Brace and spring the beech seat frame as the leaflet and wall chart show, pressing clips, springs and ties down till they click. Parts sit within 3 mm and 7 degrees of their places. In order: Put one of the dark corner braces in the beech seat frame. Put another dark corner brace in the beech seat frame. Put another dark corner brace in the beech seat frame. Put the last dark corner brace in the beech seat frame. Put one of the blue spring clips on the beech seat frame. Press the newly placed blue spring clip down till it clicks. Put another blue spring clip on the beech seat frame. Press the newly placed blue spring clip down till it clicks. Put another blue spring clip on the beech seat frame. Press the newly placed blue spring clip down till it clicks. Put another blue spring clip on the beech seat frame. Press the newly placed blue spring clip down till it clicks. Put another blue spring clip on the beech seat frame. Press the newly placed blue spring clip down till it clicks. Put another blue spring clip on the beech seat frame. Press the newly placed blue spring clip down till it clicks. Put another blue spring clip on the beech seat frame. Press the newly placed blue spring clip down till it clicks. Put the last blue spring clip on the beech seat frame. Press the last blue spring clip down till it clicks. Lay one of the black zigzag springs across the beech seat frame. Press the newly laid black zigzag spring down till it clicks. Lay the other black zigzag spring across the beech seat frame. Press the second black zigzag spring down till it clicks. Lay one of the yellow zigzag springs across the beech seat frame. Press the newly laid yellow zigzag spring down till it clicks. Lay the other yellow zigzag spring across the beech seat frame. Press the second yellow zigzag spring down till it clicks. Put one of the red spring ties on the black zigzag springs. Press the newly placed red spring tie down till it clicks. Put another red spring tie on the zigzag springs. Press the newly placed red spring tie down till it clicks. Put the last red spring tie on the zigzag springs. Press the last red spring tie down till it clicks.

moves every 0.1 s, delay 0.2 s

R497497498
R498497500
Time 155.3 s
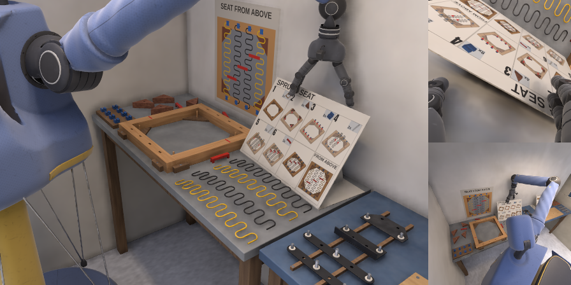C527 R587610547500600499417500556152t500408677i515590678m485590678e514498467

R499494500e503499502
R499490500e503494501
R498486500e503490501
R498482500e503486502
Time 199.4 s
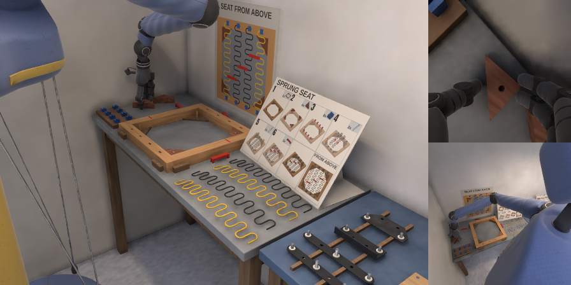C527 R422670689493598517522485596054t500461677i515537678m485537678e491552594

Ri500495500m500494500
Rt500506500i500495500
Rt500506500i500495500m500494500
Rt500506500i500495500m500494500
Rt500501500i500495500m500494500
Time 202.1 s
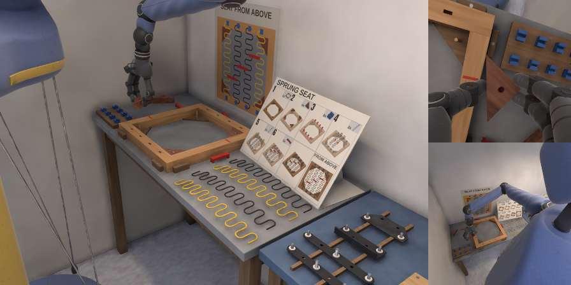C527 R427650636487599501420489559037t500470677i515530678m485529678e517530569

R503510463499477502500
R501516479499486502500
R499518491499494501500
R499511497
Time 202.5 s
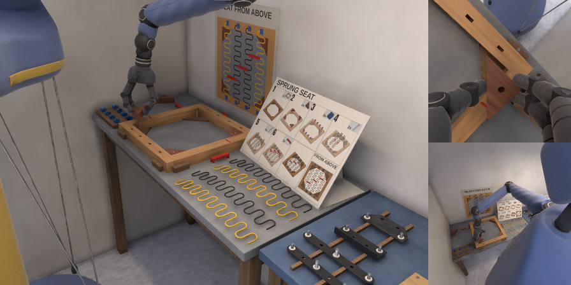C527 R428653617484599494403486522037t500470677i515530678m485529678e521531561

R499503499
hold
hold
R499500499
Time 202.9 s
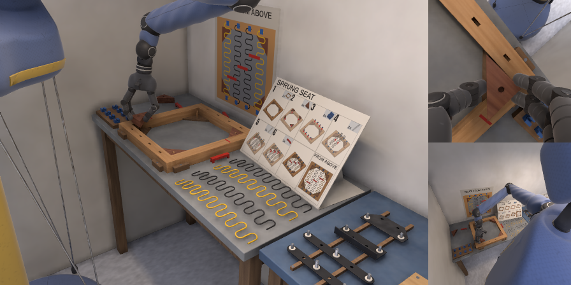C527 R429658616483598493403485519037t500470677i515530678m485529678e521533561

R500502499499501500500
R501504498499503500500
R501504498499503500500
R500504499
R498504500
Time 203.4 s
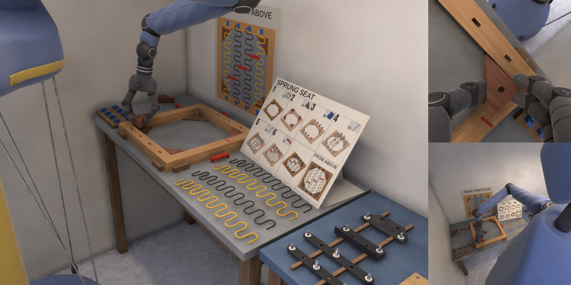C527 R429659616483598493403485521037t500470677i515530678m485529678e521534560

R497504500
R498504500
hold
hold
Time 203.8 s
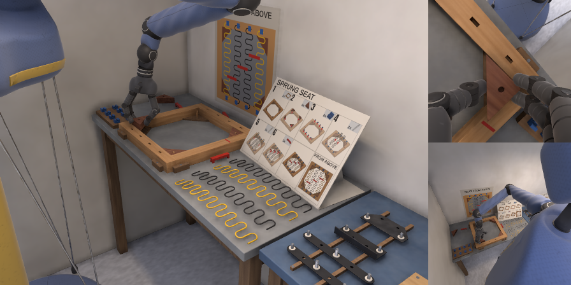C527 R429662615483598492404485523037t500470677i515530678m485529678e521536560

hold
R498501499
R498503500t500508498i500495499m500493499e500499501
R499502500t500503500i500498500m500498500e500498501
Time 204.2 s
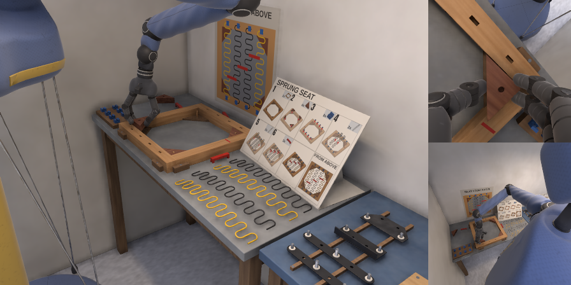C527 R429662616483598492404485523037t500470677i515530678m485529678e520537560

Rt500499500i500501500m500501500e500500500
Rt500498500i500502500m500503500
Rt500497499i500504500m500504500
Rt500496500i500505500m500505501
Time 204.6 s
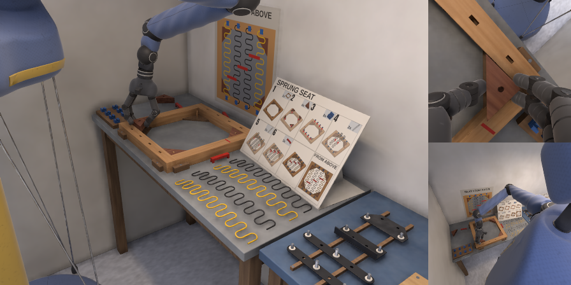C527 R429663615483598493404485522039t500468677i515530678m485529678e521536560

Rt500495500m500507501
Rt500497500m500508501
hold
Rm500507502
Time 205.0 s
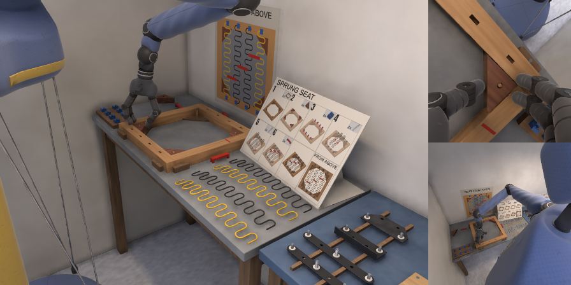C527 R429663616483598493404485523048t500464677i515535678m485532677e521536560

hold
hold
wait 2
R498490500
R498480502499502499500t500498500i500502500m500505501
